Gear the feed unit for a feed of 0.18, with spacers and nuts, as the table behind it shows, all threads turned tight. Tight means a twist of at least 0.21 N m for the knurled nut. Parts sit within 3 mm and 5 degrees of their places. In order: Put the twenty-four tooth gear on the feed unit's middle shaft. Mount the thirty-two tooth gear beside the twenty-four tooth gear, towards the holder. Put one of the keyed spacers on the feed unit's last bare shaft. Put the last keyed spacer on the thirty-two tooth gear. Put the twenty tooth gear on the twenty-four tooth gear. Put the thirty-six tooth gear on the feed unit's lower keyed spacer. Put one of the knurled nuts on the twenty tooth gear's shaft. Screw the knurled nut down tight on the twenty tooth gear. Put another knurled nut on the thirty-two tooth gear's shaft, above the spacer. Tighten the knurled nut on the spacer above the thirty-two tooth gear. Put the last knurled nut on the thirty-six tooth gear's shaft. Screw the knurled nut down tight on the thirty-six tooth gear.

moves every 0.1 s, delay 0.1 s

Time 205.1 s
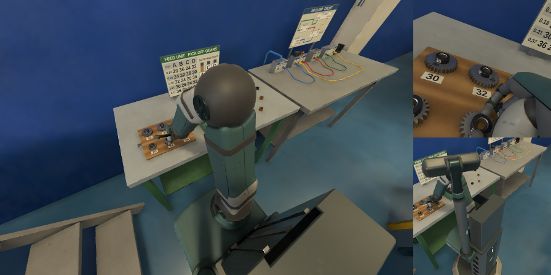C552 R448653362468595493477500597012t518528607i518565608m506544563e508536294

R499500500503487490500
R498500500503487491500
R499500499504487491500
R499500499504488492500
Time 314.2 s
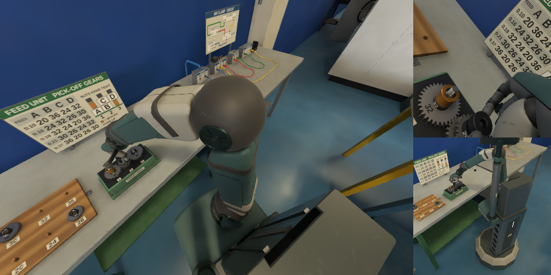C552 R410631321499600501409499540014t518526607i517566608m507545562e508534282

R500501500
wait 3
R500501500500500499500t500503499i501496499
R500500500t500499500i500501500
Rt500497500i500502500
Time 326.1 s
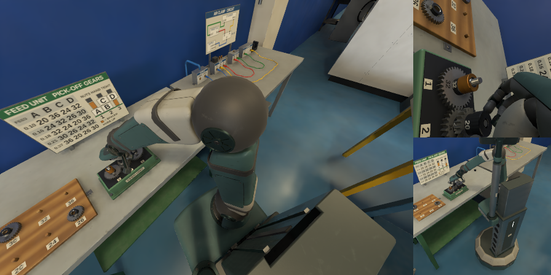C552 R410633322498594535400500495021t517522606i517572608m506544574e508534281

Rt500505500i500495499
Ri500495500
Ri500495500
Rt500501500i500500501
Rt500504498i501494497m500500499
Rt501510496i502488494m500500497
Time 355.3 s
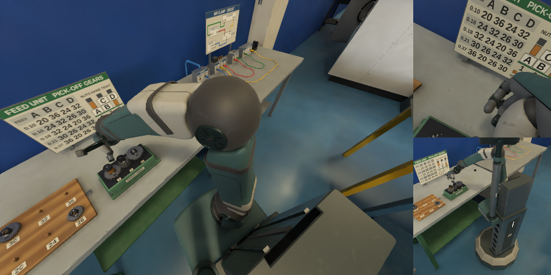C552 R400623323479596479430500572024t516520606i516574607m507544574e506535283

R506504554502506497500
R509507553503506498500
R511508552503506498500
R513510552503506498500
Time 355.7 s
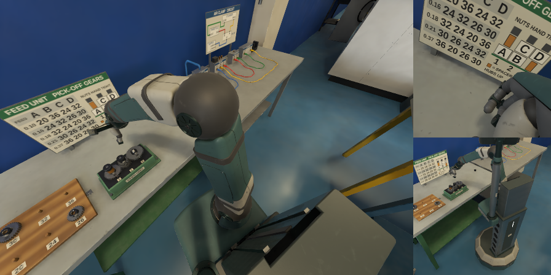C552 R402624345481597484437501578024t516520606i516574607m507544574e500537290

R514512551503505497500
R517512550502505497500
R519512549502505497500
R521513549502505498500
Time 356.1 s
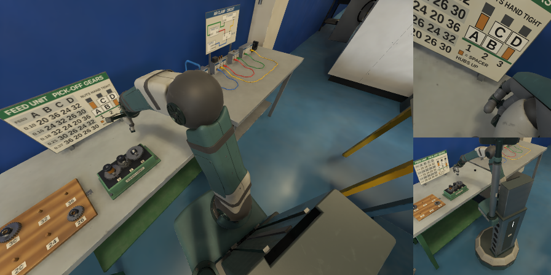C552 R407629366484598488443501582024t516520606i516574607m507544574e496540298

R522513548502505498500
R524512547503504497500
R526511546503504497500
R527512544502504497500
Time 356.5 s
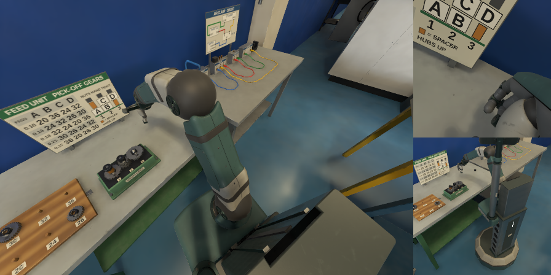C552 R416634386488599492449501586024t516520606i516574607m507544574e494545308

R529512543502505497500
R530512543502504497500
R532512542502504497500
R533512540502504497500
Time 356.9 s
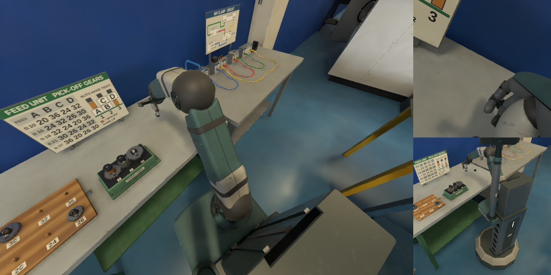C552 R428639405492600495455501589024t516520606i516574607m507544574e494549317

R535511539502504497500
R536511538502504497500
R536511536502504497500
R536510533502503497500
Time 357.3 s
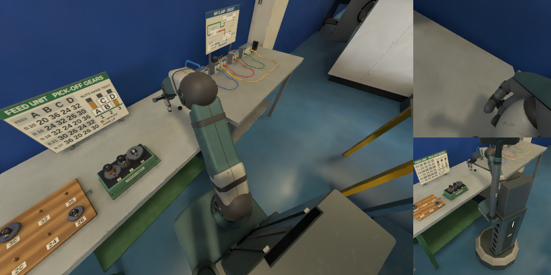C552 R442644421496600498460500592024t516520606i516574607m507544574e496555326

R533509529502503497500
R526507521
R518505514501502499500
R509502507
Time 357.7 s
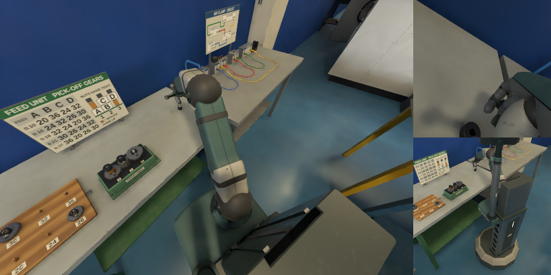C552 R456648433500600500464500593024t516520606i516574607m507544574e499559333

hold
hold
R498506498500499499500
R496513496
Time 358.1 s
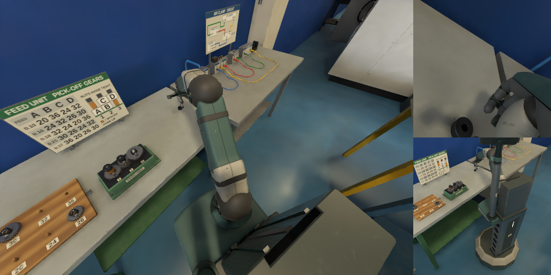C552 R458649435500600500465500594024t516520606i516574607m507544574e500560334

R495517498500499500500
R497516500
R499513501
R500510500
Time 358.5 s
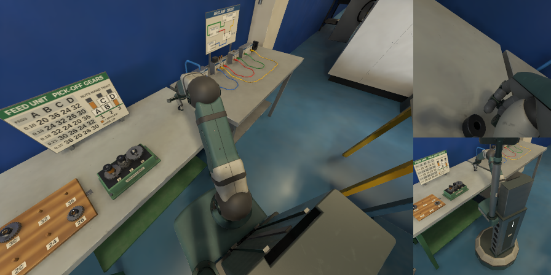C552 R456655435500600500464500593024t516520606i516574607m507544574e499562336

R500505500
hold
hold
Rt501505500i501495500
hold
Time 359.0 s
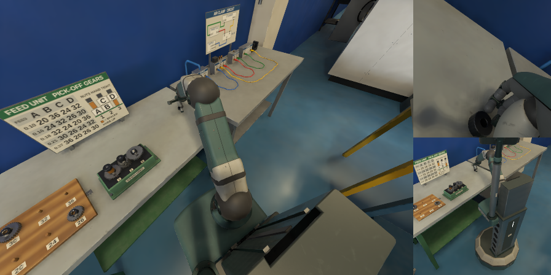C552 R456658435500600500464500593024t516520606i516574607m507544574e498563337

Ri501495500
Rt500502500i500495500
Rt500502500i500495500
Rt500498500i499500500
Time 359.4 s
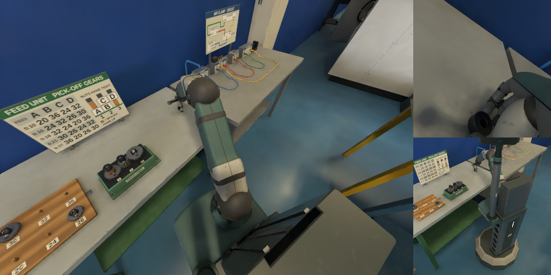C552 R456658435500600500464500593016t517525606i517568608m507544574e498563337

Rt500500499i500498499m500500499
Rt500504498i501496498m500500497
Rt500506498i501494497
Rm500500497
Rt500506499i501492498m500500497
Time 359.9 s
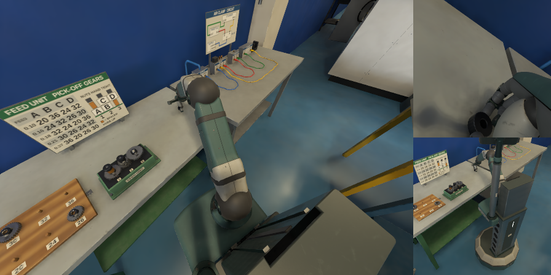C552 R456658435500600500464500593014t517526606i517566607m507544572e498563337

Rm500500497
Rm500500497
Rt501506498m500500497
hold
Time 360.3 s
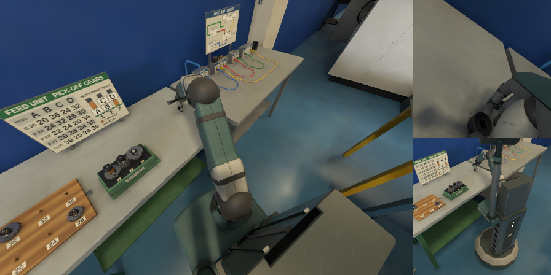C552 R456658435500600500464500593014t517526607i517566608m507544568e498563337

R500499500m500500497
R500495500
R500487500
R499478499m500501498
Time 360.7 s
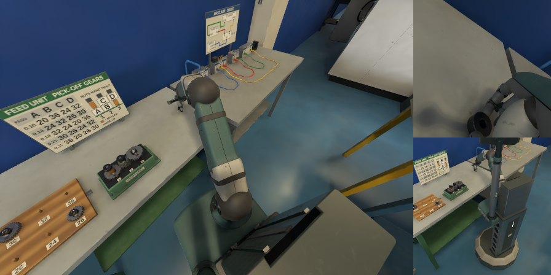C552 R456657435500600500464500593014t518526607i517566608m507544565e498563336

R494471493500499500500
R486466484500497500500
R478466474500495500500
R472473465499493500500
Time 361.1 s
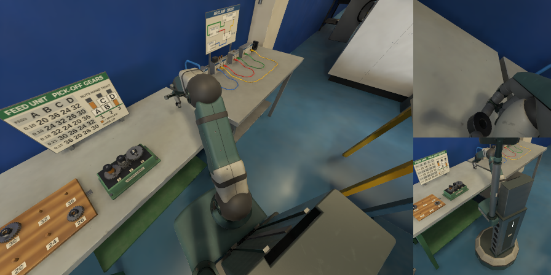C552 R453645431500600500462500592014t518526607i517566608m507545563e499558331

R470482459499492499500
R469487455500491500500
R470489453500491500500
R471489452499491500500
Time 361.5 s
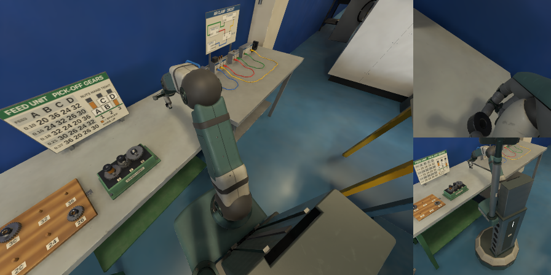C552 R442637415500600500451500587014t518526607i517566608m507545563e498550320

R473490452499492500500
R475490450499491500500
R477490448499491500500
R479489448500491500500
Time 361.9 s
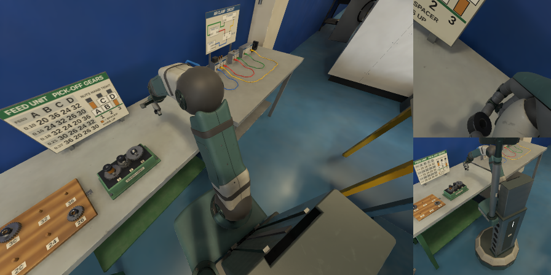C552 R431632395501600500440500580014t518526607i517566608m507545563e498543308

R481489448500491500500
R484489447499491500500
R486489445499491500500
R488490445499490500500
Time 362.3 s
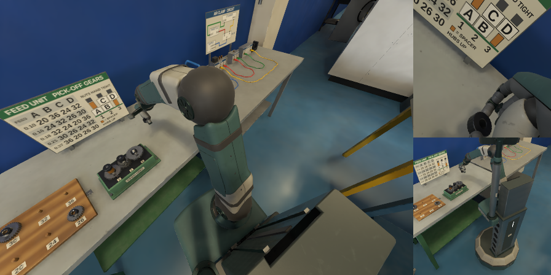C552 R423628373500600500430500571014t518526607i517566608m507545563e502538297

R491491444499490500500
R494492444499490500500
R496495445499490500500
R499500448499490500500
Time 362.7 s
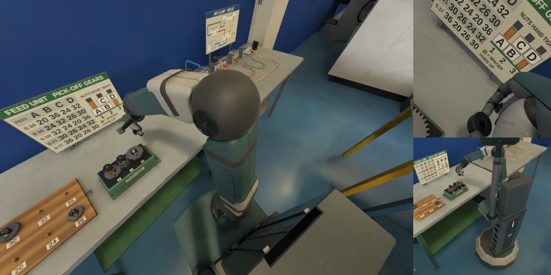C552 R420624350500600500420500560014t518526607i517566608m507545563e509535286

R500506458499492500500
R500511473499495500500
R499511486
hold
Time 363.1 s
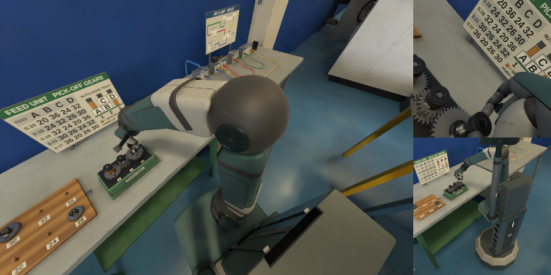C552 R420626333501600500414500551014t518526607i517566608m507545563e514534281

hold
hold
hold
R499501500
R499503501
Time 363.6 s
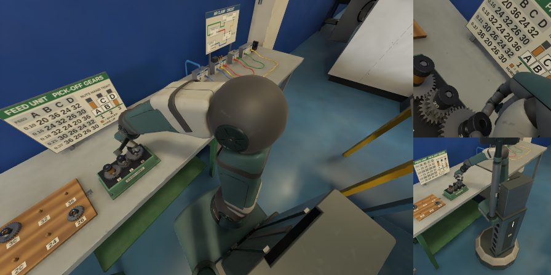C552 R420627331501600500414501551014t518526607i517566608m507545563e514534281

R498505501501500501500
R499505501
R500505500
R500505500
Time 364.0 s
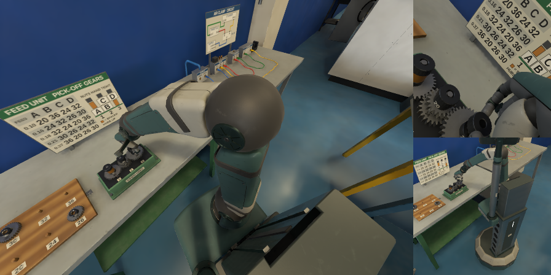C552 R419629332500600500414500551014t518526607i517566608m507545563e513534281

R500506500
R500506500
R500506500
hold
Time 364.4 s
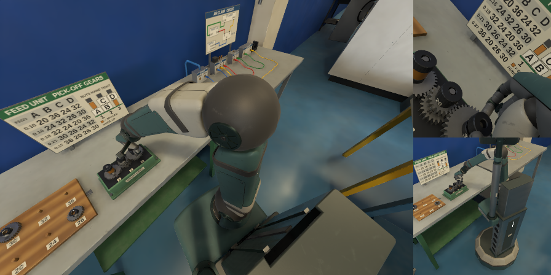C552 R419631332499600500414499551014t517526606i517566608m507545563e511534282

R500500500
hold
hold
Rt499506497
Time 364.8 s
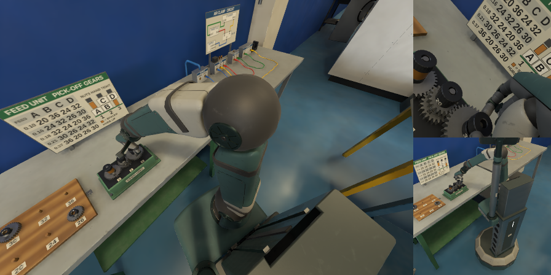C552 R419631332499600500414499551014t517526607i517566608m507545563e512534282

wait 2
Rt500503499i501495498
Rt500501500i500499500
R500500500t500498500i500502500
Rt500496500i500504500
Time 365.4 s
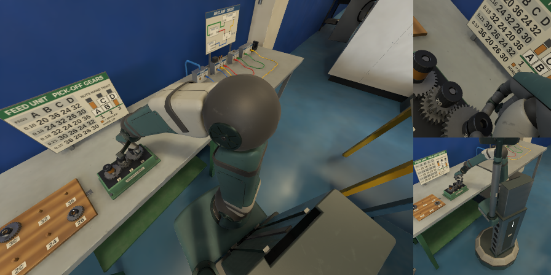C552 R419631332500600500414499551015t517526607i517567608m507545563e512534282

Rt499494501i499506500m500500502
Rt499495500m500499506
Rt500499500m500498507
Ri500500499m500499507
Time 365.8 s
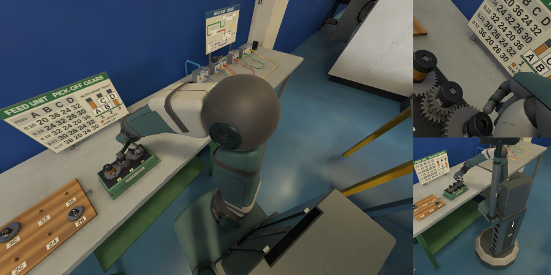C552 R419631332500600500414500551023t516520607i516573608m507544567e512534282

Rm500500506
R500499500
R500500496500499500500
R498502488500497500500
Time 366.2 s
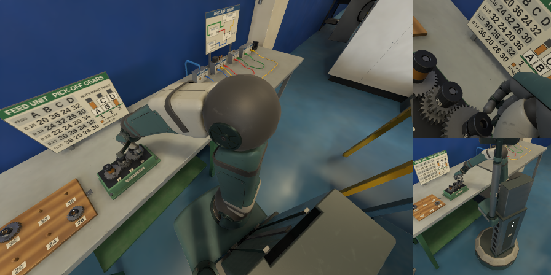C552 R419631332500600500414499551022t517521607i517572607m507543574e512534282

R500502486500497500500
R507502496500500500500
R514501508500503500500
R518500514500505499500
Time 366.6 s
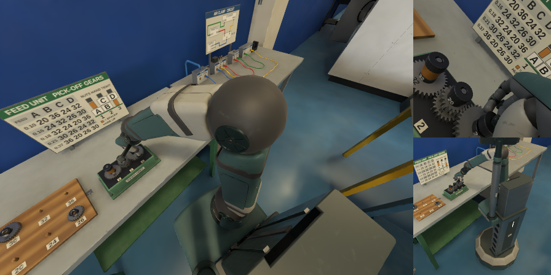C552 R421631329499600501413499549023t517521607i517575608m507544574e514534281

R513501516499505499500
R492501519i501492499
R477501515500500500500i501494499
R481501499500497500500i500498500
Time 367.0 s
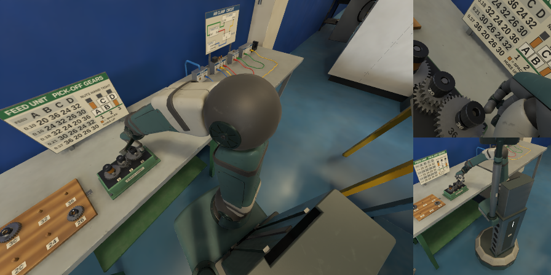C552 R420631336500600500415500553022t517521607i517572607m507544574e512534282

R490499484500496501500i500501500
R487499481501495501500
R489500484500496501500t504504498
R509500483500498500500
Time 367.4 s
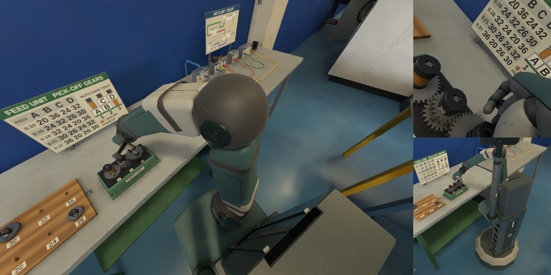C552 R415632330500600500412500548024t516519608i517572607m507544574e509534283

R525500486
R520499501500502500500t499500500
R510500516500505500500
R514501521499506500500
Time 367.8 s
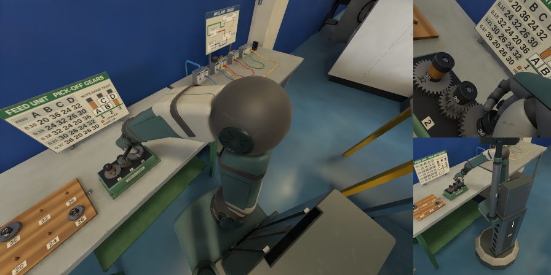C552 R421631328500600501412499548022t517522606i518576608m507544574e515533281

R514501520499506500500t500499500i499495499
R493501520i499491498
R476501514500500500500i500493499
R480501499500497500500i500499500
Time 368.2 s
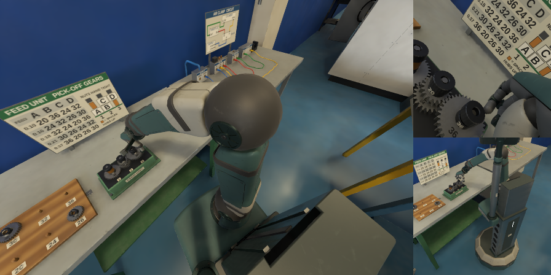C552 R420632336500600500416500554022t517521606i517572607m507544574e512534282

R490499485500495500500
R486499482501495501500t504503499i500502500
R489500484500496501500
R509500483t502504498
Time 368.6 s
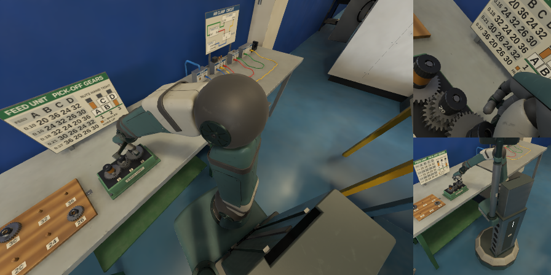C552 R415632330500600501412500548023t517519607i517572607m507544574e509534283

R525500486
R520499501500502500500t499500500
R510500515500505500500
R514501521499506499500
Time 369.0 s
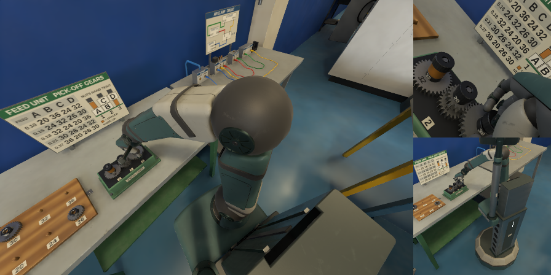C552 R421631328500600501413499548023t517522606i518576608m507544574e515533281

R514501521499506499500i499494499
R493502520i499491499
R476502514500500500500i500493499
R481501499500497500500i500499500
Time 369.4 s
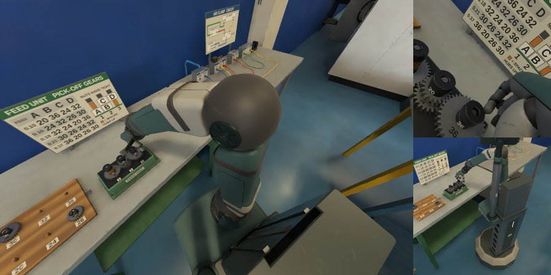C552 R420632336500600500416500554021t516521606i517572607m507544574e512534282

R490499485501495501500i500501500
R486499482501495501500t504503499
R489500483500496500500
R508500482t503504498i500501500
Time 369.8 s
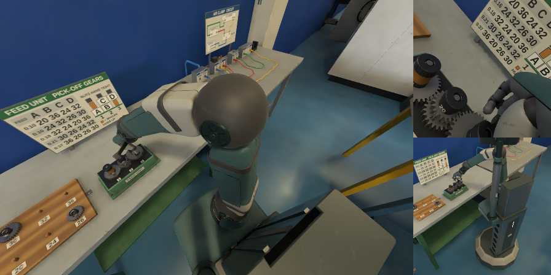C552 R415632330500600500412500548023t516519607i517572607m507544574e509534283

R525500486t501502499
R520499501500503500500t500500501
R510500516500505500500t499499501
R514501522500506500500
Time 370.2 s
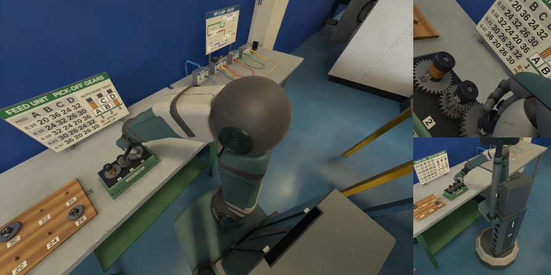C552 R421632328500600501413500549022t517522606i518576608m507544574e515533281

R514501521500506500500i499494499
R493501520i499491499
R475501514500500500500i500493499
R480501499500497500500i500499500
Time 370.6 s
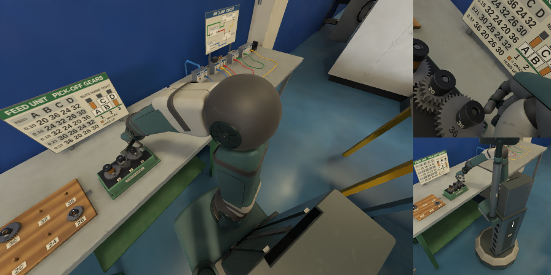C552 R420632336500600500416500554022t517521607i517572608m507544574e512534282

R491500484500495500500i500501500
R487499481500495500500t504503499i500502500
R489500484500496500500t504503498
R509500483t502504498
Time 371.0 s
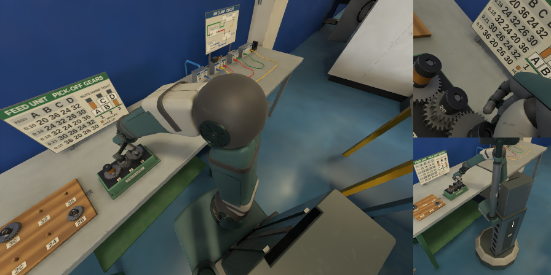C552 R415632330500600500412500548023t517519608i517572608m507544574e509534283

R525500486
R520499501500503500500t499500500
R510500515500505500500
R514501521500506500500
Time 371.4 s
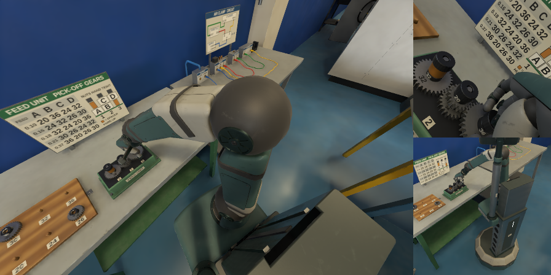C552 R421632328500600501413499549023t517522606i518576608m507544574e515533281

R514501521499506500500i499494499
R493501520i499491498
R476501514500500500500i500492498
R481502499500497500500i500499500
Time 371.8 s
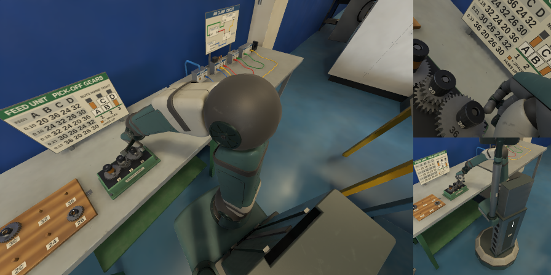C552 R421632336500600500416500554021t516521606i517572607m507544574e512534282

R490500485500495500500
R486500482500495500500t504502500i500502501
R489500483500496500500t504503499
R509500483500497501500t503504499i500501500
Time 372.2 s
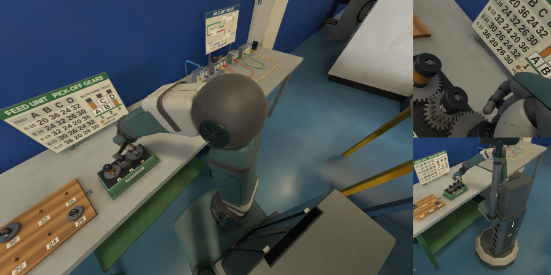C552 R415632330500600500412500548023t516519607i517572608m507544574e508534284

R525500486500500500500t501502499
R520499501500503500500t499500500
R510501516500505500500t499499500
R514501521500506500500
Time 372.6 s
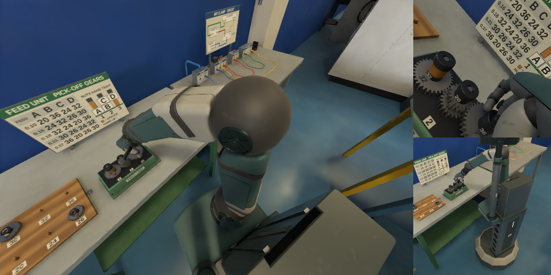C552 R421632328500600501413499549022t517522606i518576608m507544574e515533281

R520501517499506500500i499494499
R514501508i500491498
Ri501491498
R501501500i501493498
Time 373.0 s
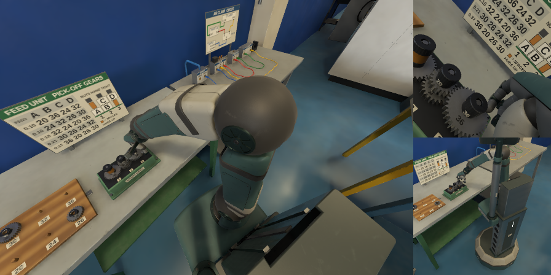C552 R426632333500600500416500554023t517521606i516574608m507544574e516533280

Ri500494499
R495500503
R480501511
R471501512500498500500
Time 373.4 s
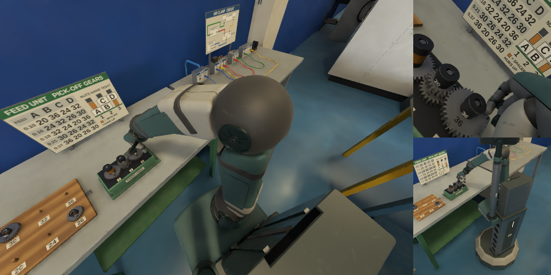C552 R424633334500600500416500554020t517521606i517569607m507544574e515533280

R479501498500496500500i500502500
R490500484500495500500i499504501
R486500481500495501500t504502499
R489500484500496500500t504502499
